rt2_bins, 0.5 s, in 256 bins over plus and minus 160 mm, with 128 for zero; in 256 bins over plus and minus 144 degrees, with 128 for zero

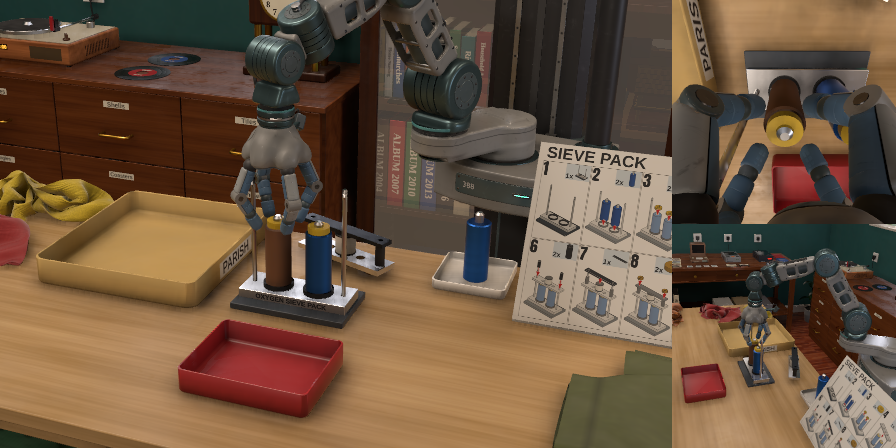R 624 -166 156, 0 0 -100, 56 83 0, 55, tips 0 -37 157, 37 0 158, 0 37 157, -36 0 158. Base. Camera 1859 668 777, -79 -46 -39, -51 86 1

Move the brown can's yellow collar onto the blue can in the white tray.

0 128 128 127 128 128 128 201 128 138 128 117 128 128 128 119 128 138 128 128 128 128 128
